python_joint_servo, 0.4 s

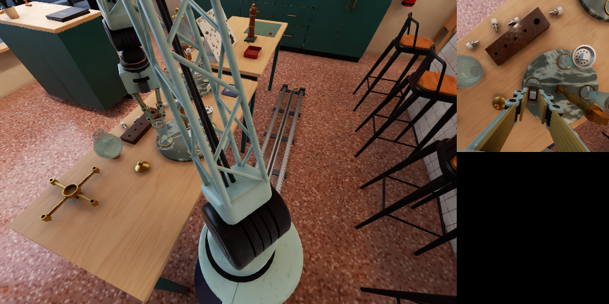R joints 33 27 124 0 30 11, 539 -326 170, 0 0 -100, -69 -72 0, 26. Torso joints 54. Base. Camera 9 140 727, 24 -58 -78, -93 -38 0
arm.servo_j([0.571, 0.463, 2.156, 0.004, 0.521, 0.188])
arm.gripper.move(0.026)
torso.move(0.054)
base.move(0.000, 0.000, 0.000)

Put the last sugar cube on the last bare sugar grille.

arm.servo_j([0.577, 0.408, 2.123, 0.004, 0.609, 0.200])
arm.gripper.move(0.034)
